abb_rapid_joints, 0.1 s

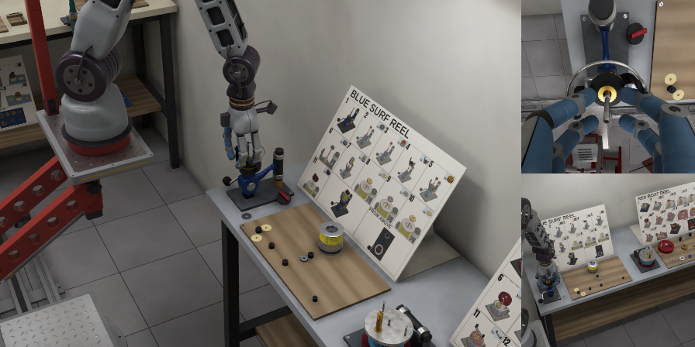R joints 38 22 137 0 22 53, 535 -229 125, 0 0 -100, -3 -100 0, 25, tips 18 -20 147, 18 20 146, -18 20 146, -18 -20 146. Torso joints 481. Base. Camera -119 -1538 1105, 39 72 -58, 88 -47 1
MoveAbsJ [38.3,21.8,136.6,-0.1,21.8,53.5], vmax, fine, tool0;
g_MoveTo 24.6;
Set_thumb [18.2,-20.5,146.6];
Set_index [18.4,20.2,146.3];
Set_middle [-18.4,20.4,146.3];
Set_ring [-18.4,-19.7,146.3];
Set_torso [480.7];
Set_base [0.0,0.0,0.0];

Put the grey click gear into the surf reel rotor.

MoveAbsJ [39.0,22.3,135.6,-0.3,22.3,25.0], vmax, fine, tool0;
g_MoveTo 25.1;
Set_thumb [18.2,-20.7,146.7];
Set_index [18.4,20.0,146.2];
Set_middle [-18.4,20.7,146.4];
Set_ring [-18.4,-20.1,146.4];
